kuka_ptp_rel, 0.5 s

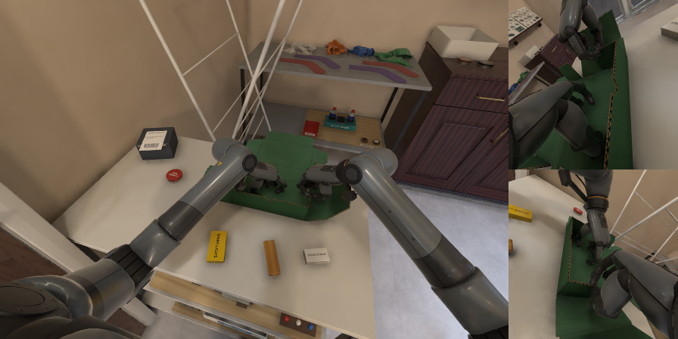R joints 36 28 -36 96 61 -68 -16, 580 -11 851, -4 9 -100, 44 89 6, 0, tips 13 38 106, 24 50 108, 6 45 64, -13 42 57. L joints 22 23 -19 97 47 -74 -26, 589 125 807, 1 -2 -100, -57 82 -2, 34, tips 18 -12 111, 27 -82 113, 6 -44 75, -13 -40 67. Torso joints 626. Base. Head 17 45. Camera 124 24 1384, 68 21 -70, 29 -96 0

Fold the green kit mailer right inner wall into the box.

R: PTP_REL {A1 -2.47, A2 2.32, A3 -0.65, A4 8.70, A5 -5.15, A6 -1.08, A7 4.35}
R: SET_thumb({thumb_x -3.9, thumb_y -15.4, thumb_z 4.9})
R: SET_index({index_x 1.6, index_y 15.4, index_z 5.9})
R: SET_middle({middle_x 0.0, middle_y -0.7, middle_z 1.6})
R: SET_ring({ring_x -0.1, ring_y -1.2, ring_z 1.2})
L: GRIP(35.8)
